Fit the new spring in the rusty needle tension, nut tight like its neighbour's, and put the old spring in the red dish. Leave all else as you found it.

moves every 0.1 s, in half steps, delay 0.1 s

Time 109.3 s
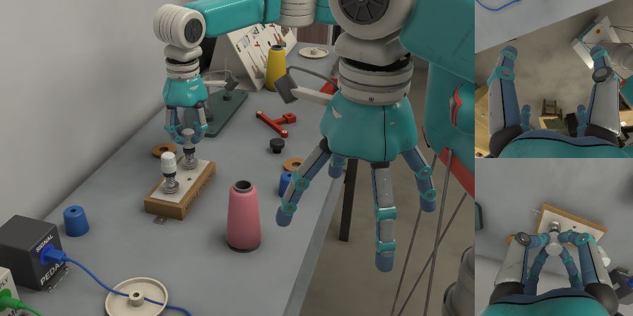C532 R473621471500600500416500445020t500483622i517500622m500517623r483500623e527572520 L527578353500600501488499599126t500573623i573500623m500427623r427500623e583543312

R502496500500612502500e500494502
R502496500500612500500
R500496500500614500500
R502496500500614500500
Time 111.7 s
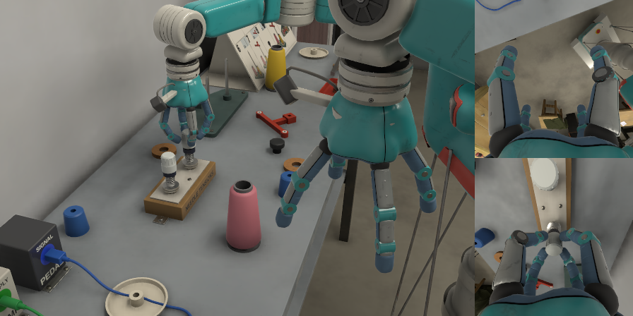C532 R473622470500600500449500586031t500478623i521500622m500522623r478500623e527571520 L526578353501600501488499599126t500573623i573500623m500427623r427500623e583543312

R502496502500386500500e498498498
R502498500500386500500i502500500r499500500
R500496500500386500500m500501500
R502498500500386500500
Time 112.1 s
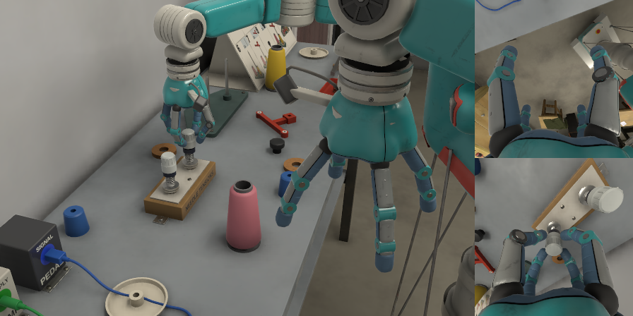C532 R473622470500600500402500519034t500477623i523500622m500523623r477500623e527571520 L526578353500600501488499599126t500573623i573500623m500427623r427500623e583543311

R502498500500386500500e500496500
R502496500500386498500i500500501
R502494502500388500500
R502498500500388500500
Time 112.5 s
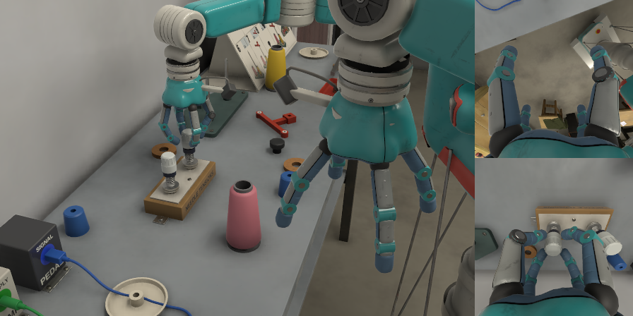C532 R473621470500600500420500440034t500476623i524500623m500524623r476500623e527571520 L526579353501600501488499599126t500573623i573500623m500427623r427500623e583543311

R502498502500386500500
R502498500500386498500
R502496500500386500500e500494500
R502496500500386500500
